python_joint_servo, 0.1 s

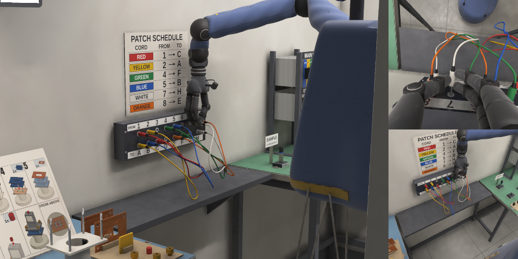R joints 120 37 -124 99 -72 21 56, 803 -266 1078, 0 0 -100, -4 100 0, 4, tips 0 -16 176, 15 12 178, -15 11 177. Torso joints 722. Base. Camera -635 1636 1481, 60 -78 -18, -79 -61 0
arm.servo_j([2.094, 0.639, -2.158, 1.724, -1.257, 0.362, 0.979])
arm.gripper.move(0.004)
arm.move_thumb(0.000, -0.016, 0.176)
arm.move_index(0.015, 0.012, 0.178)
arm.move_middle(-0.015, 0.011, 0.177)
torso.move(0.722)
base.move(0.000, 0.000, 0.000)

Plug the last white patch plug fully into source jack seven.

arm.servo_j([2.090, 0.633, -2.158, 1.711, -1.257, 0.364, 0.972])
arm.gripper.move(0.000)
arm.move_thumb(0.000, 0.013, 0.161)
arm.move_index(0.015, -0.012, 0.166)
arm.move_middle(-0.015, -0.013, 0.165)
